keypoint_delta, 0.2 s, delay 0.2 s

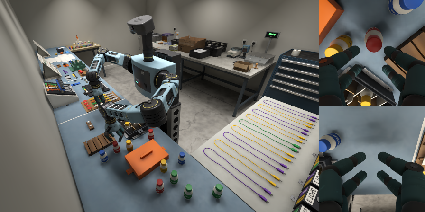R -474 620 944, 0 100 0, -62 0 79, 18, tips 19 -17 131, 19 17 131, -19 17 131, -19 -17 131. L -283 664 617, 1 100 0, -99 1 12, 38, tips 19 27 131, 19 -27 131, -19 -26 131, -19 27 131. Base. Camera 768, -2 57 82, 100 3 0

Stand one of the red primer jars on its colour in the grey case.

R500500500497500504502500496t500500500i500500500m500500500r500500500 L496520498514501499485501502t500492500i500508500m500508500r500492500 B500500500
